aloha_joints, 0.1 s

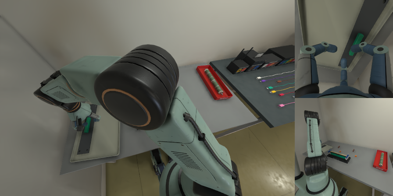R joints -54 30 84 -10 60 -13, 320 444 77, -1 0 -100, 31 95 0, 38, tips 0 -27 133, 24 14 133, -24 14 133. Torso joints 153. Base. Head -14 56. Camera 51 192 591, 54 -14 -83, -24 -97 0
[-0.936, 0.525, 1.469, -0.177, 1.041, -0.234, 0.27, 0.000, -0.027, 0.133, 0.024, 0.014, 0.133, -0.024, 0.014, 0.133, 0.153, 0.000, 0.000, 0.000, -0.245, 0.978]

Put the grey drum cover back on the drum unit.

[-0.966, 0.632, 1.341, -0.180, 1.058, -0.344, 0.27, 0.000, -0.027, 0.133, 0.024, 0.014, 0.133, -0.024, 0.014, 0.133, 0.153, 0.000, 0.000, 0.000, -0.245, 0.977]
